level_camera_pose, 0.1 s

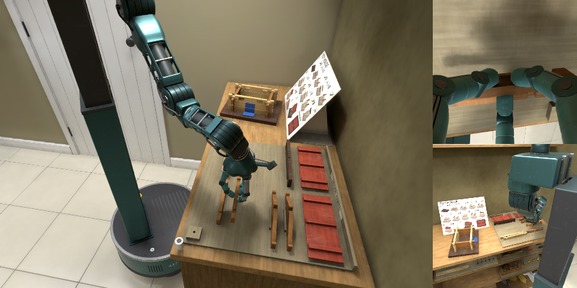R 65 628 538, -3 98 -17, -63 -15 -76, 16, tips 0 -16 152, 14 8 152, -14 8 150. Base. Camera 704, 0 62 78, 100 0 0
R516657385497598483437485424016t500500500i500500500m500500500 B500500500

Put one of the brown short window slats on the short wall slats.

R517656386497598483437485424001t500503499i497498498m508496496
